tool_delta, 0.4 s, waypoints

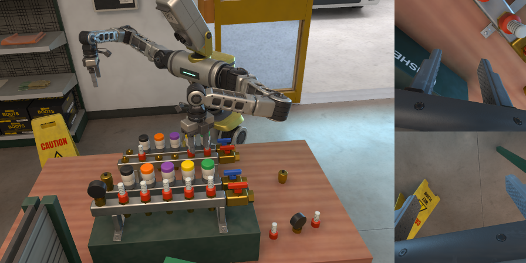R -532 661 1543, 0 100 0, 13 0 -99, 110. L -30 703 991, 0 100 0, 82 0 57, 48. Base. Camera 1759, -3 54 84, 100 5 0

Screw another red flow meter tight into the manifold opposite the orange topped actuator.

R500500500500500500500 L375581511500500491500
